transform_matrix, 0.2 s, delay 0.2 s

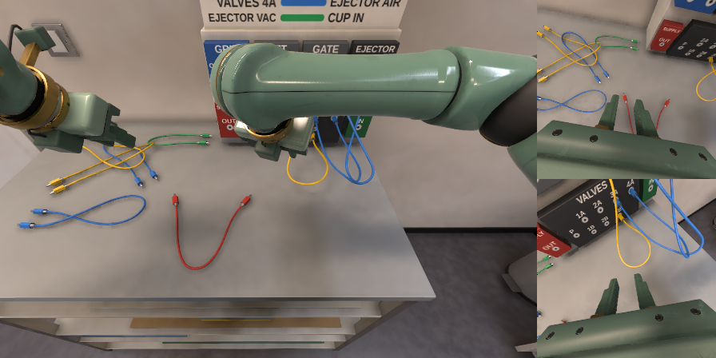R 528 -30 1013, 53 -22 -82, -37 -93 1, 28. L 502 261 1054, 58 -5 -81, -10 -100 -1, 28. Base. Head 0 46. Camera 184 0 1285, 69 0 -72, 0 -100 0
right matrix: 0.764 -0.370 0.529 0.528 -0.300 -0.929 -0.218 -0.030 0.572 0.008 -0.820 1.013; gripper: 0.028
left matrix: 0.810 -0.096 0.579 0.502 -0.081 -0.995 -0.051 0.261 0.581 -0.006 -0.814 1.054; gripper: 0.028
base: 0.000 0.000 0.000
head: 0.000 0.803

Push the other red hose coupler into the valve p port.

right matrix: 0.701 -0.517 0.491 0.539 -0.423 -0.856 -0.297 0.045 0.574 0.000 -0.819 0.946
left matrix: 0.809 -0.097 0.579 0.502 -0.082 -0.995 -0.052 0.261 0.582 -0.005 -0.813 1.054
head: 0.000 0.801
